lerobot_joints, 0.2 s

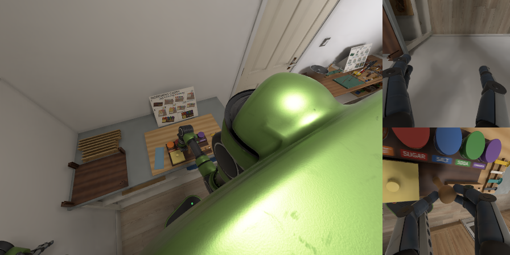R joints 18 -5 96 19 -95 83, 408 -341 135, -8 -34 -94, -17 -92 35, 26, tips 0 -22 145, 12 21 146, -12 21 147. L joints 35 10 96 -39 -111 -75, 408 530 242, 11 8 -99, -86 50 -6, 126, tips 0 75 145, 12 -74 147, -12 -74 147. Torso joints 835. Base. Head -45 55. Camera 85 -49 1030, 40 -40 -82, -70 -71 0
{"right_j1.pos": 18.4, "right_j2.pos": -4.9, "right_j3.pos": 96.1, "right_j4.pos": 19.4, "right_j5.pos": -94.5, "right_j6.pos": 83.3, "right_grip.pos": 21, "right_thumb_x.pos": 0.0, "right_thumb_y.pos": -22.3, "right_thumb_z.pos": 145.1, "right_index_x.pos": 11.5, "right_index_y.pos": 21.0, "right_index_z.pos": 146.3, "right_middle_x.pos": -11.5, "right_middle_y.pos": 20.8, "right_middle_z.pos": 146.5, "left_j1.pos": 35.3, "left_j2.pos": 9.9, "left_j3.pos": 95.5, "left_j4.pos": -38.8, "left_j5.pos": -111.5, "left_j6.pos": -75.3, "left_grip.pos": 100, "left_thumb_x.pos": 0.0, "left_thumb_y.pos": 75.2, "left_thumb_z.pos": 145.4, "left_index_x.pos": 11.5, "left_index_y.pos": -74.1, "left_index_z.pos": 146.5, "left_middle_x.pos": -11.5, "left_middle_y.pos": -74.1, "left_middle_z.pos": 146.5, "t1.pos": 834.9, "forward.pos": 0.0, "left.pos": 0.0, "turn_left.pos": 0.0, "pan.pos": -44.7, "tilt.pos": 55.2}

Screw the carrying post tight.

{"right_j1.pos": 19.2, "right_j2.pos": -3.9, "right_j3.pos": 95.2, "right_j4.pos": 17.7, "right_j5.pos": -82.1, "right_j6.pos": 117.4, "right_grip.pos": 9, "right_thumb_x.pos": 0.0, "right_thumb_y.pos": -9.9, "right_thumb_z.pos": 141.2, "right_index_x.pos": 11.5, "right_index_y.pos": 13.3, "right_index_z.pos": 144.1, "right_middle_x.pos": -11.5, "right_middle_y.pos": 11.8, "right_middle_z.pos": 143.6, "left_j1.pos": 35.3, "left_j2.pos": 9.8, "left_j3.pos": 95.7, "left_j4.pos": -38.8, "left_j5.pos": -111.5, "left_j6.pos": -75.3, "left_grip.pos": 100, "left_thumb_x.pos": 0.0, "left_thumb_y.pos": 75.2, "left_thumb_z.pos": 145.4, "left_index_x.pos": 11.5, "left_index_y.pos": -74.1, "left_index_z.pos": 146.5, "left_middle_x.pos": -11.5, "left_middle_y.pos": -74.1, "left_middle_z.pos": 146.5, "t1.pos": 834.9, "forward.pos": -0.1, "left.pos": -0.1, "turn_left.pos": 0.0, "pan.pos": -44.7, "tilt.pos": 55.2}
